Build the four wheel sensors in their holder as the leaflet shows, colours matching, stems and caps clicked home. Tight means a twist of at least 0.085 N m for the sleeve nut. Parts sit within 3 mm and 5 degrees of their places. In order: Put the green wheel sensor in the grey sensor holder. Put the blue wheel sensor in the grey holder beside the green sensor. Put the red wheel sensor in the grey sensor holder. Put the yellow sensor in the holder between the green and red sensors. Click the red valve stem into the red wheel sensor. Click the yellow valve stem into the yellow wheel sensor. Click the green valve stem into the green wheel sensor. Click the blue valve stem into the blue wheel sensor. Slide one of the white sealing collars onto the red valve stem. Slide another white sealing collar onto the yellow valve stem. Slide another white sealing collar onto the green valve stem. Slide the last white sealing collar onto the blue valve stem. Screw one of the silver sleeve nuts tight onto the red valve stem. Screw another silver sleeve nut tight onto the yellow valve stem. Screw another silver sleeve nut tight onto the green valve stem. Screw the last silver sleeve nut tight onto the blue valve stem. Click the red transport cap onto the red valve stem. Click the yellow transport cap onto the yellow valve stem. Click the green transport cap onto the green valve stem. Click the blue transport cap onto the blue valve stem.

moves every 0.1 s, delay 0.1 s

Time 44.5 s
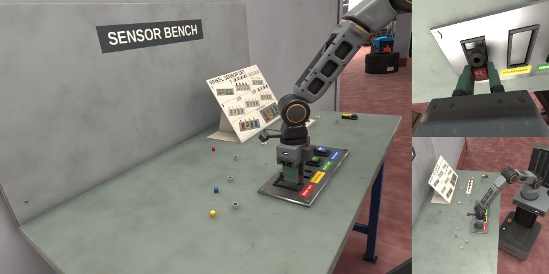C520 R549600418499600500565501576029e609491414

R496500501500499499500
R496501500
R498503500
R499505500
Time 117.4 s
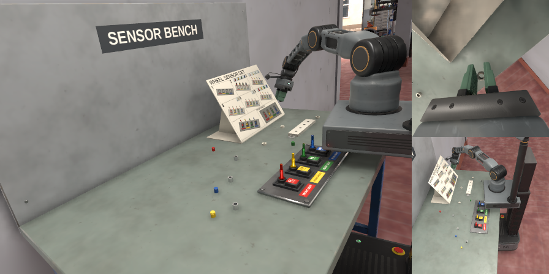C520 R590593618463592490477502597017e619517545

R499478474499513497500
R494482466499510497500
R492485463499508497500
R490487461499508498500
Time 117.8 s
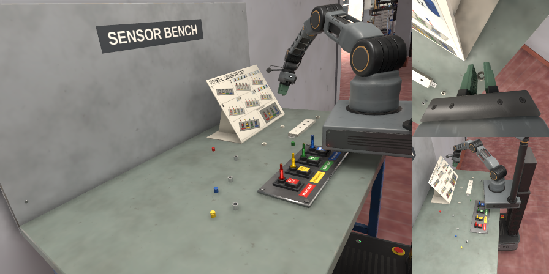C520 R591584609466594495497504600017e619496538

R488488459499508498500
R486488456500507498500
R485489453500507498500
R484490450499508499500
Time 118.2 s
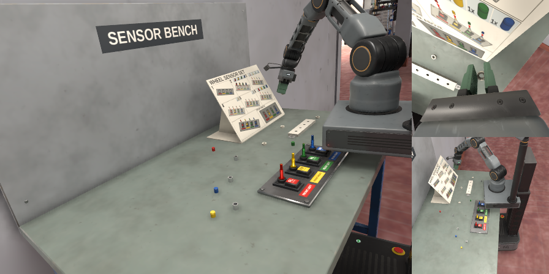C520 R585578591468595499509504600017e616479526

R483491449499508499500
R483491449500507498500
R483493449500506498500
R483494449500506499500
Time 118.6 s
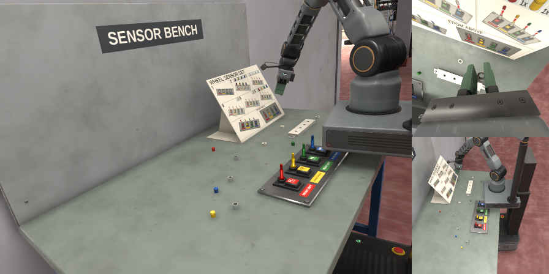C520 R577574569471596503521504598017e613467511

R483495449500507499500
R483496449500507499500
R483497449500506500500
R483498449500505500500
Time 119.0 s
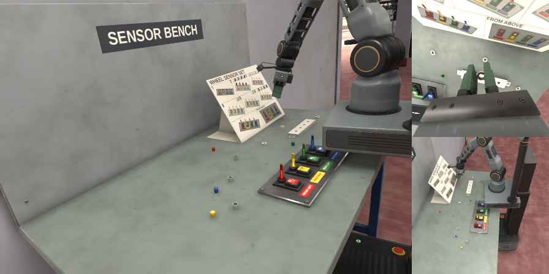C520 R569572549472596506530503595017e612460496

R483499449500505500500
R483499449501506500500
R484500449501506500500
R485501448500505500500
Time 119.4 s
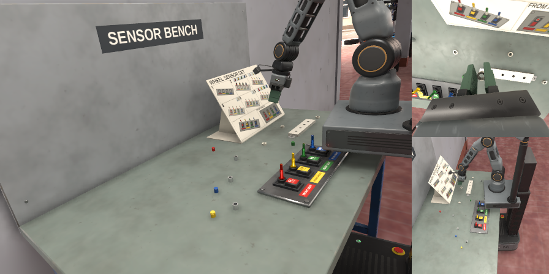C520 R560571523473596510540501592017e613457484

R485502448500505500500
R486502449501505500500
R487503448501505501500
R487504447501505502500
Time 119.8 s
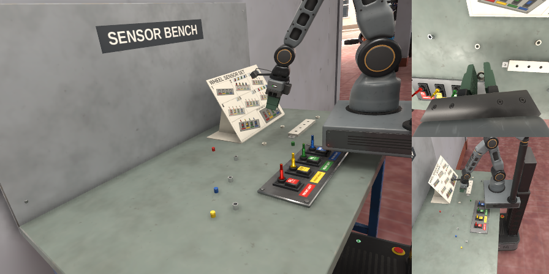C520 R553572500474596514548500588017e612456476

R488505447501504502500
R489506447501504501500
R490507447501505501500
R491507447501504502500
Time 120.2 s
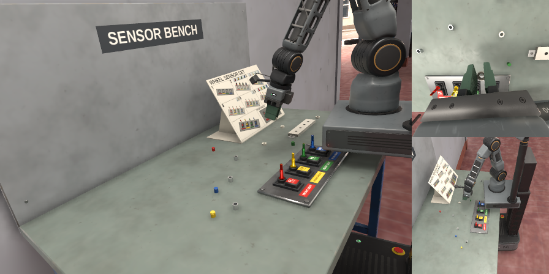C520 R547574477473595518554499584017e608456468

R492507447501504503500
R492507447501504503500
R492507447501504502500
R493508447502504502500
